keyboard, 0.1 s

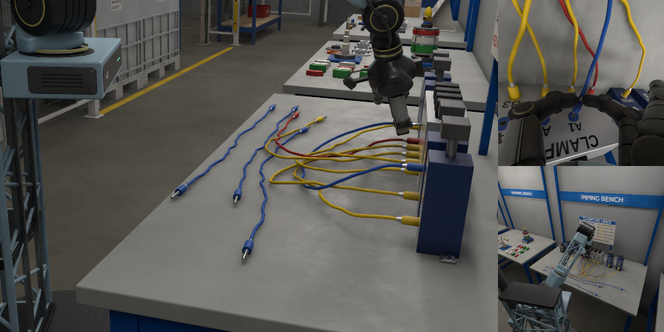R 351 366 1354, 30 92 25, 1 -27 96, 6, tips 0 -17 157, 30 119 161, 0 12 158, -30 119 162. Base. Camera 1293, 1 33 94, 100 -4 0

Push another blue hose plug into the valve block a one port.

> d1 x6 thumb 0 1 0 index 0 -3 2 ring 0 -1 1
